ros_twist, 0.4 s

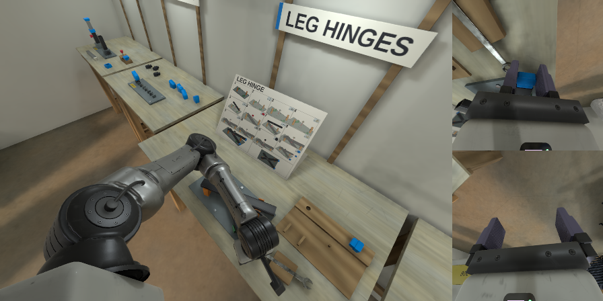R 299 -359 257, 0 0 -100, 0 -100 0, 94. L 304 162 24, 0 0 -100, -100 7 0, 33. Base. Head 68 49. Camera 189 73 646, 25 61 -75, 93 -37 0

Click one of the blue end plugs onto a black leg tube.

right_twist: {linear: {x: -0.001, y: -0.013, z: 0.003}, angular: {x: -0.01, y: 0.00, z: 0.00}}
right_gripper: {position: 0.094}
left_twist: {linear: {x: 0.005, y: 0.056, z: 0.000}, angular: {x: 0.00, y: 0.00, z: 0.00}}
left_gripper: {position: 0.000}
cmd_vel: {linear: {x: 0.000, y: -0.001}, angular: {z: -0.002}}
head: {pan: 0.00, tilt: 0.00}
